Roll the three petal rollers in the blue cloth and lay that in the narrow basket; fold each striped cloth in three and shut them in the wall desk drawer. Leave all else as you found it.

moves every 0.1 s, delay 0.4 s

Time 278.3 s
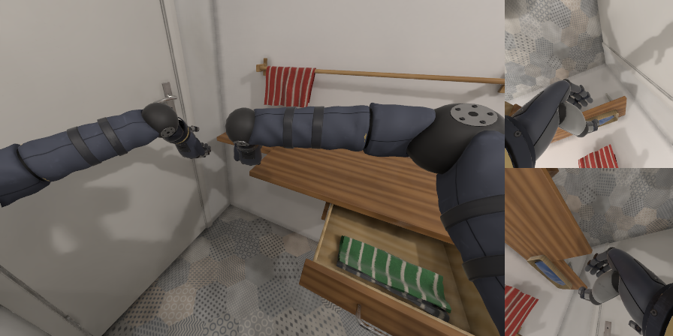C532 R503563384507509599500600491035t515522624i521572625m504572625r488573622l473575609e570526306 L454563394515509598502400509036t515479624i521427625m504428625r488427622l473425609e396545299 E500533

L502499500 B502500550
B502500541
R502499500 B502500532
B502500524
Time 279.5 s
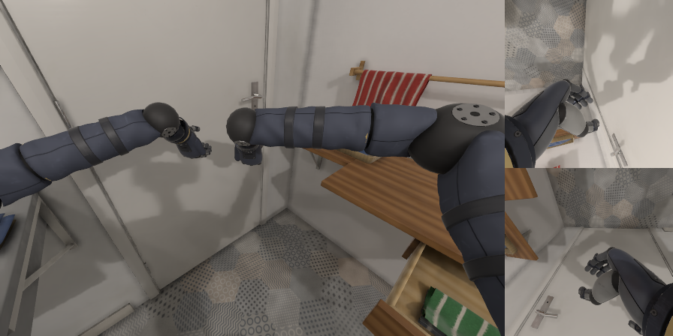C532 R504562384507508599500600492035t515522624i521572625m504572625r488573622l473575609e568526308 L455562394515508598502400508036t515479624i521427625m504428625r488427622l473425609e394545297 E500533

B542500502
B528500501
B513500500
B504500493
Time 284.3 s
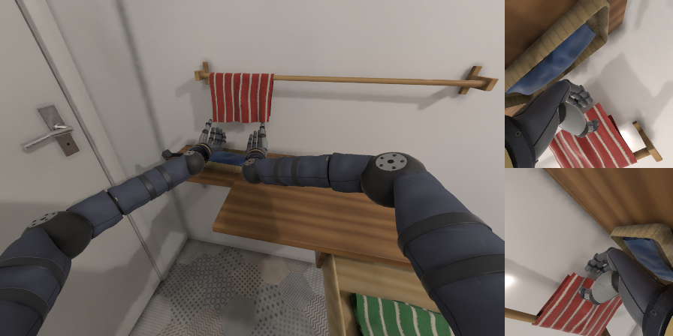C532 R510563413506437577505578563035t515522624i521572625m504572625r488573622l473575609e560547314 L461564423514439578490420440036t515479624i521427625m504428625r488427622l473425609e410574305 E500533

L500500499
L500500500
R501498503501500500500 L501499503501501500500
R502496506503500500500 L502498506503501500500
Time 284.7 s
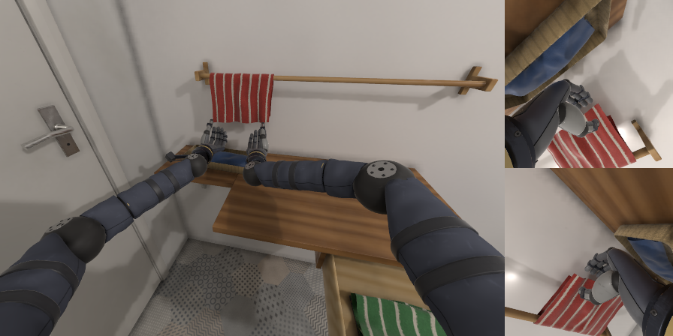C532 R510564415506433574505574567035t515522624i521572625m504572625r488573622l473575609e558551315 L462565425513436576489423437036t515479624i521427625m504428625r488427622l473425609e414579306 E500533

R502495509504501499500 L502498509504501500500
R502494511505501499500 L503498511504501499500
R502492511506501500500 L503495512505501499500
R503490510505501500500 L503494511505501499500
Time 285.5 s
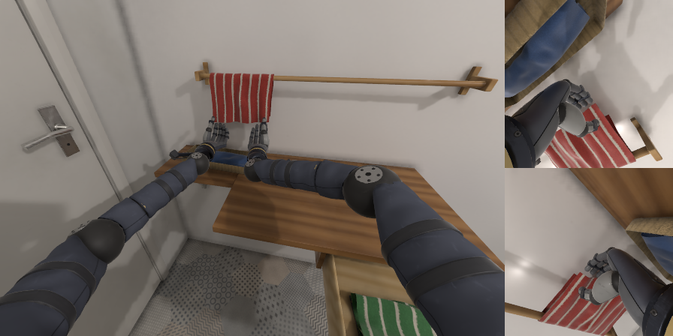C532 R511559421506426567506567574035t515522624i521572625m504572625r488573622l473575609e553554315 L463562431514429569486429431036t515479624i521427625m504428625r488427622l473425609e424583308 E500533

L500497501
R500499500
hold
hold
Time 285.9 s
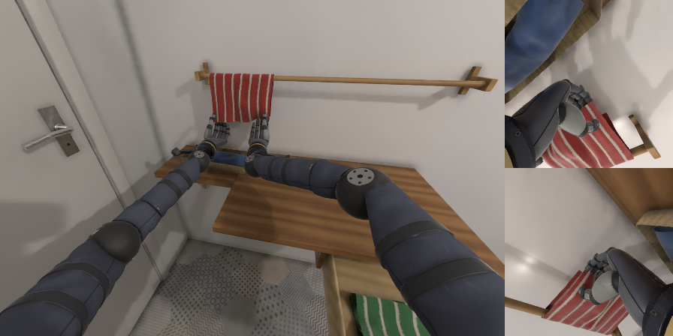C532 R512556423507424564508565576035t515522624i521572625m504572625r488573622l473575609e551555315 L463560433514426566484432428036t515479624i521427625m504428625r488427622l473425609e429585308 E500533

hold
hold
hold
hold
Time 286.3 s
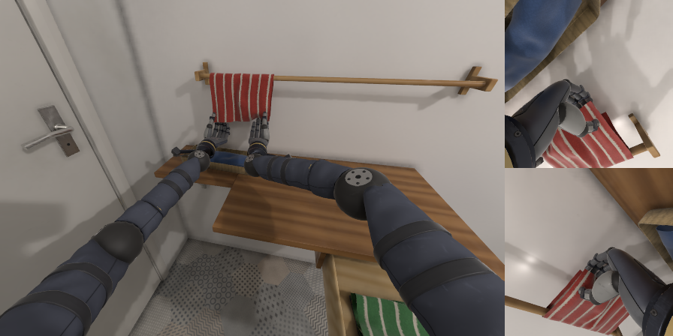C532 R512556423507423564508564576035t515522624i521572625m504572625r488573622l473575609e550555315 L464560433515426566484433428036t515479624i521427625m504428625r488427622l473425609e430585309 E500533

Rt500504500i500495500m500495500r500495500l500496500 Lt500496500i500505500m500505500r500505500l500504500
hold
Rt500504500i500495500m500495500r500495500l500495500 Lt500496500i500505500m500505500r500506500l500504500
Rt500504500i500495500m500495500r500495500l500495500 Lt500496500i500505500m500505500r500506500l500505500
Ri500495500m500495500r500495500l500495500 Li500505500m500505500r500506500l500505500
Rt500503500i500495500m500495500r500495500l500495500 Lt500496500i500505500m500505500r500506500l500505500
Rt500504500i500495500m500495500r500495500l500495500 Lt500496500i500505500m500505500r500506500l500505500
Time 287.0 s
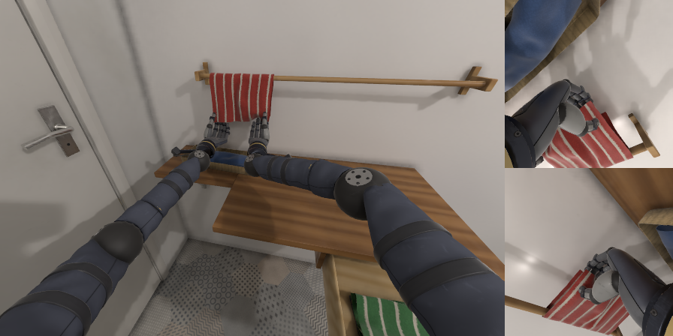C532 R512556423507423564508564576027t515525624i521567625m504568625r488569622l473571609e550555315 L464560433515426566484433428029t515476624i521432625m504432625r488432622l473428609e430585309 E500533

Ri500495500m500495500r500495500l500495500 Lt500496500i500505500m500505500r500506500l500506500
Rt500504500i500495500m500495500r500495500l500495500 Lt500496500i500505500m500505500r500506500l500506500
Rt500504500i500494500m500495500r500495500l500495500 Lt500496500i500505500m500505500r500506500l500506500
Rt499504500i500494500m500495500r500495500l500495500 Lt500496500i500505500m500505500r500506500l500506500
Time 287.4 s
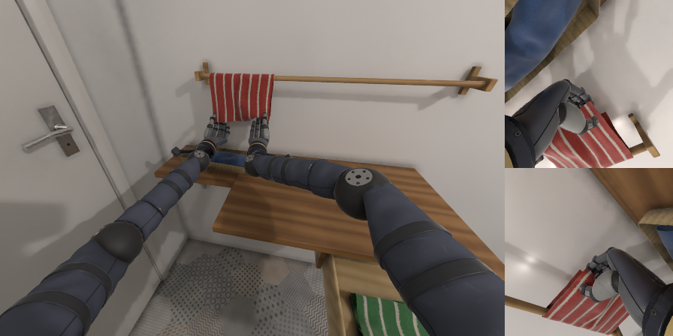C532 R512556423507423564508564576019t515528624i521562625m504563625r488563622l473566609e550555315 L464560433515426566484433428020t515472624i521437625m504437625r488438622l473434609e430585309 E500533

Rt499504500i500494500m500495500r500495500l500495500 Lt500496500i500506500m500505500r500506499l500506500
Rt500504500i500494499m500495500r500495500l500494500 Lt499496500i500506500m500505500r500505499l500506500
Rt500505500i500494498m500495500r500495500l500494500 Lt499495500i500506499m500506500l500506500
Rt500505500m500495500r500495500l500495500 Lt500495500i500505499m500505500
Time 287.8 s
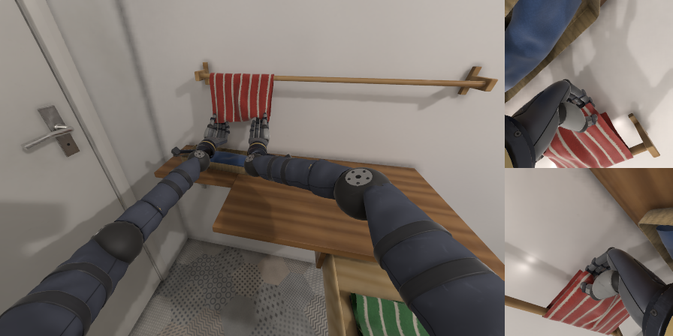C532 R512556423507423564508564576006t516534624i521555626m504556625r488556622l472558609e550555315 L464560433515426566484433428007t515467624i521444626m504444625r488447622l472442610e430585309 E500533

Rt500507500 Lt500494500
Rt501509498m500497499 Lt500493500
Rt503523491i498488495m501493496 Lt501490497i499506498m500504498
Rt505534483i497481492m501489494 Lt503477490i498513494m501508495
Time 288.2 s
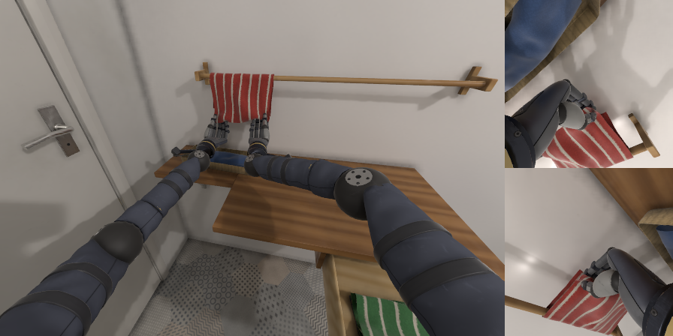C532 R512556423507423564508564576000t514536625i521550625m504550626r487550622l472551610e550555315 L464560433515426566484433428000t515463625i521449626m504451626r488453621l472450610e430585309 E500533

Rt506538480i498479490m501488493 Lt505465482i497520490m502511493
R500500499 Lt505463480i497521489m502511493
Ri497480490 L500500499i497521490
R500499499t506536481 Lm503510495
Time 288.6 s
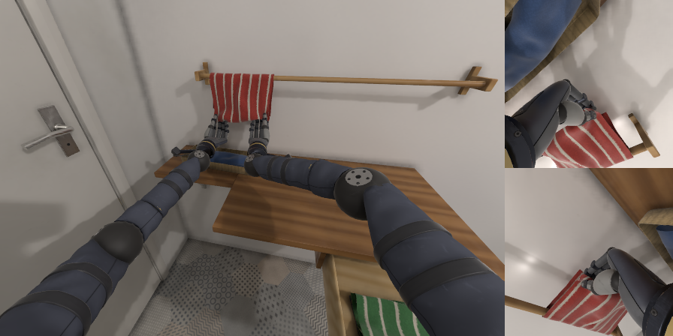C532 R512556423507423564508564576000t514538625i521550625m504549626r488547622l472549609e550555315 L464560433515426566484433428000t514461626i522449626m503451627r488453621l472451610e430585309 E500533

R500499499 L499500499
R500500498
L500500499
R500500499
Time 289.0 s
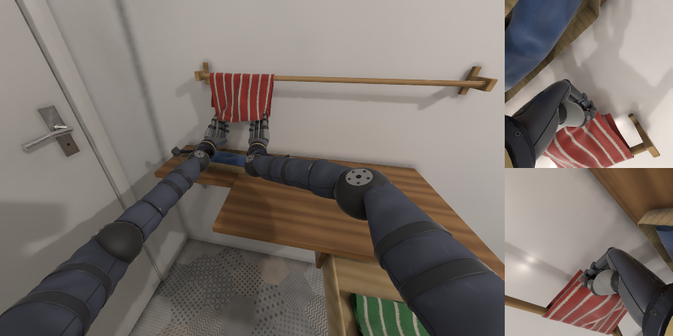C532 R512556423507423564508564576000t514540625i521549625m504549626r488547622l472549609e550555315 L464560433515426566484433428000t514459624i522451625m502453625r488453621l472451610e430585308 E500533

L500500499
R499499499
L500499499
R500500499 L500499499
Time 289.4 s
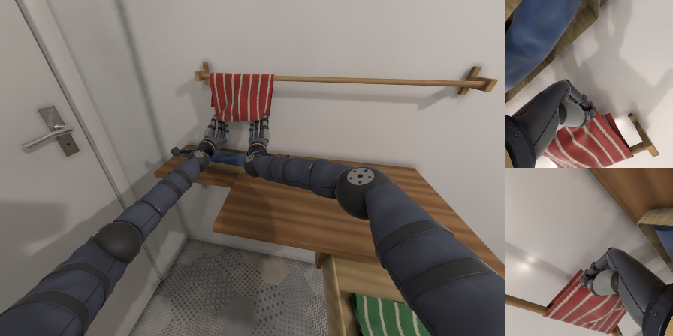C532 R512556422507423564508564576000t514540625i521549625m504549626r488547622l472549609e551555315 L463560433515426566484433428000t514459624i521451625m503453625r488453621l472451610e430585308 E500533

hold
hold
hold
R499497494497500501500 L499494494498500500500
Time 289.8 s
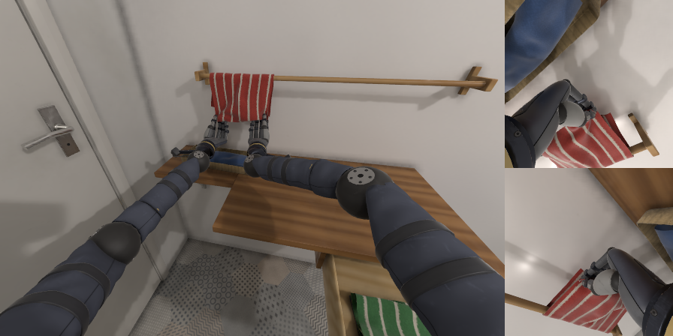C532 R512555422507423564508564576000t514540625i521549625m504549626r488547622l472549609e551554315 L463560432515426566485433428000t514459624i521451625m503453625r488453621l472451610e429585308 E500533

R499495489494500501500 L498490489496500500500
R498491483491501501500 L496486484493500501500
R497489479488501501500 L497484480490500502500
R497486477486501502500 L495482478488500503500
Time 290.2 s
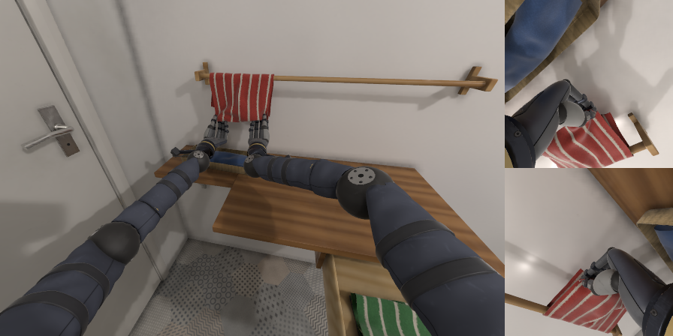C532 R512556421507425565508566575000t514540625i521549625m504549626r488547622l472549609e552553314 L463559431515427566484432428000t514459624i521451625m503453625r488453621l472451610e426584308 E500533

R497482476485501502500e515470494 L495479477486500503500
R496478476485501502500e512468492 L495476477485500503500
R497475477485500502500 L496474478484500503500
R497473479484500502500 L496473479484500503500
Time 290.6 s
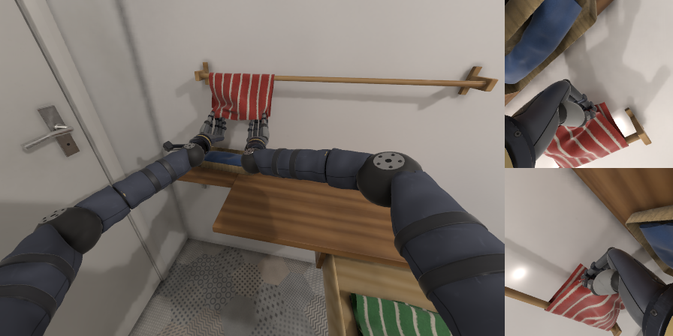C532 R511552413509437577507577563000t514540625i521549625m504548626r488547622l472549609e560544314 L462553424516436575487423438000t514459624i521451625m503453625r488453621l472451610e410568306 E500533

R498472480484501502500 L496471480484500503500
R497472480484500502500 L496471481484500503500
R498471481484500502500 L496471482484500503500
R499471482485500502500 L498471482484500503500
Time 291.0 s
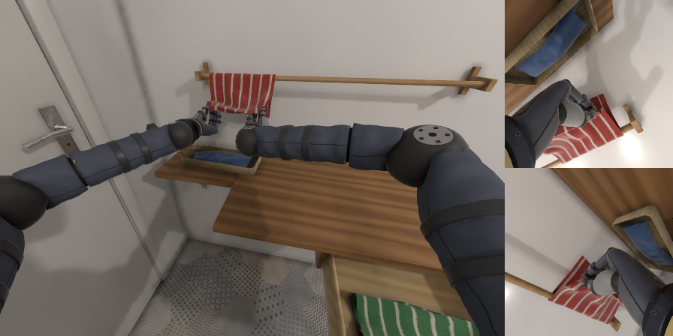C532 R510542404511456589505590543000t514540625i521549625m504548626r487547622l472549609e565531310 L460543415519455588491410456000t514459624i521451625m503453625r488453621l472451610e401546302 E500533

R499470483485501502500 L498470483484500503500
R499470484485501502500 L498470484485500503500
R498471483485500502500 L498470483485500502500
R499473481486500502500 L499472481486500502500
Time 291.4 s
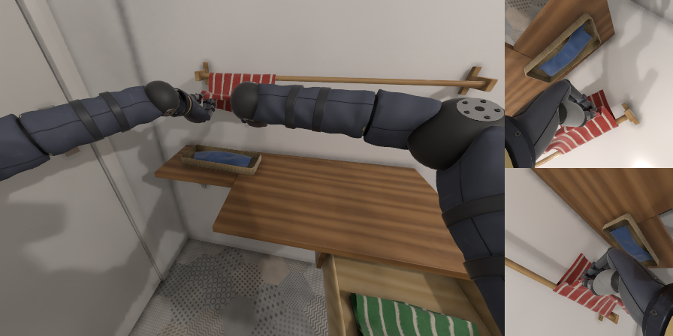C532 R509531396512479597503598521000t514540625i521549625m504549626r487547622l472549609e566522306 L458531407520478595496403478000t514458624i521451625m503454625r488453621l472451610e400530297 E500533

R501476478488500502500 L500475478487500503500
R502480476489500502500 L500480476488500503500
R502485475491500501500e500487491 L500485476491499502500
R501491478493501501500e502489492 L500491478493499501500
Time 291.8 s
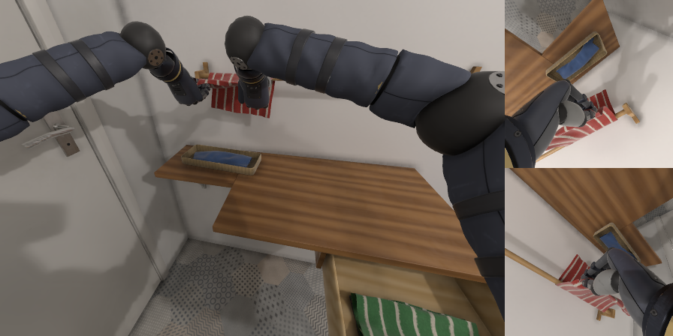C532 R508521389512498599500600502000t514540625i521549625m504549626r487548622l472549609e564516304 L457521400521497598499400497000t514458624i521451625m503454625r488453621l472451610e403523295 E500533

R501494483495501500500e502493494 L500494483495500501500
R501496489497500500500 L500496489497500501500
R501498495
hold
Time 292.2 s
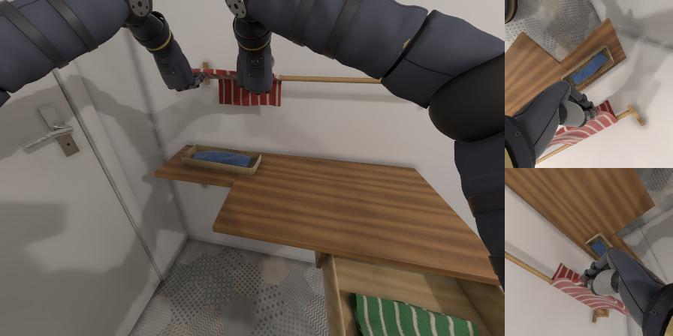C532 R508514378512515598498599486000t514540625i521549625m504549626r487548622l472549609e563509299 L457514389521514597503401514000t514458624i521451625m503454625r488453621l472451610e406515292 E500533

L500500500
hold
hold
B493500500
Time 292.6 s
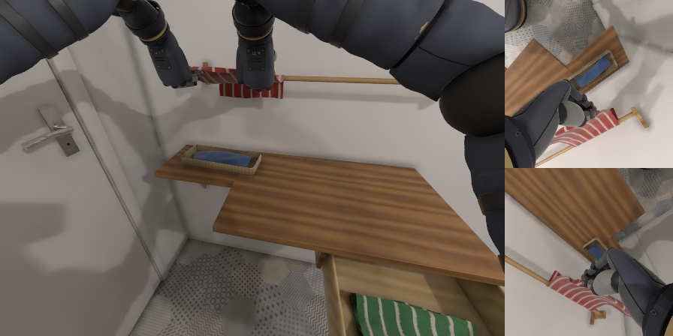C532 R509512375512517598498599483000t514540625i521549625m504549626r487548622l472549609e563508299 L457512386521517596504401516000t514458624i521451625m503454625r488453621l472451610e406514291 E500533

B479500500
B464500501
B454500501
B453500501
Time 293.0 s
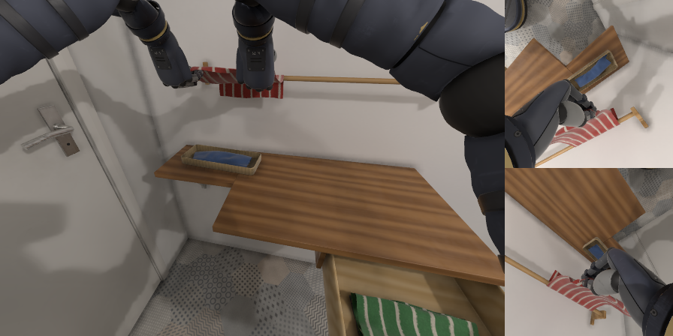C533 R509513375512517598498598483000t514540625i521549625m504549626r487548622l472549609e563508298 L458513386521517596504401517000t514458624i521451625m503454625r488453621l472451610e406514290 E500533

B461500501
R501503504 B475500500
B490500498
B499500490
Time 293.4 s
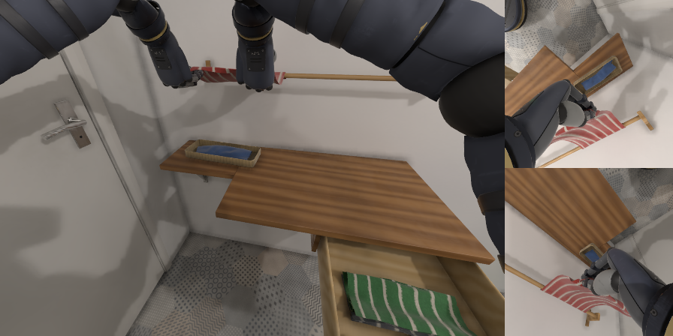C532 R509512375512517598498599483000t514540625i521549625m504549626r487548622l472549609e563508302 L457512386521517596504401516000t514458624i521451625m503454625r488453621l472451610e406514294 E500533

B501500477
L502500500499500500500 B499500463
R504499498 B498500451
L503499499 B498500441
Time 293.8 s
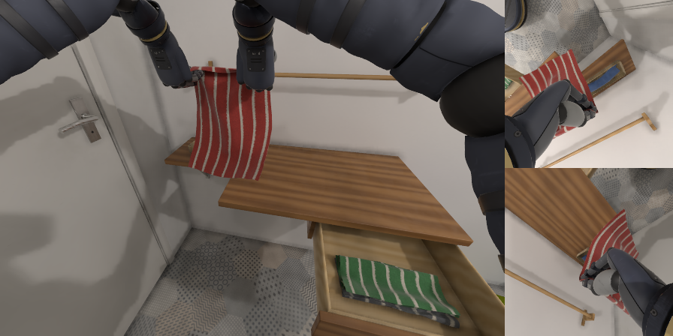C532 R509513375512517598498599483000t514540625i521549625m504549626r487548622l472549609e563508298 L457513386521517596504401516000t514458624i521451625m503454625r488453621l472451610e406514291 E500533

B498500433
L501500501 B498500428
R501499499 B498500425
B498500424
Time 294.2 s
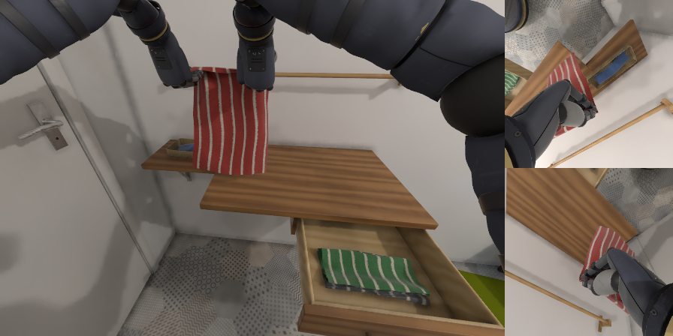C532 R509513375512517598498599483000t514540625i521549625m504549626r487548622l472549609e562508300 L458513386521518596504402517000t514458624i521451625m503454625r488453621l472451610e404514290 E500533

R501499499500501500500 Lt506466482 B497500426
B497500431
R499500499500500500500 B498500438
B499500447
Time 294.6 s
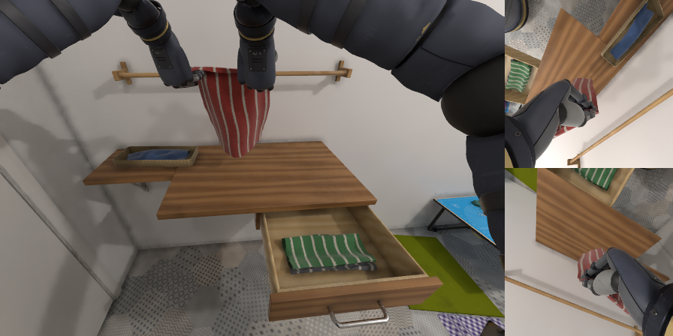C532 R509513375512517598498599483000t514540624i521549625m504549626r487548622l472549609e561508300 L458513386521518596504402517000t514458624i522451625m503454625r488453621l472451610e404514289 E500533

R499500500 L499500500 B499500459
L498500500 B499500471
B499500485
R497499499 L497499499
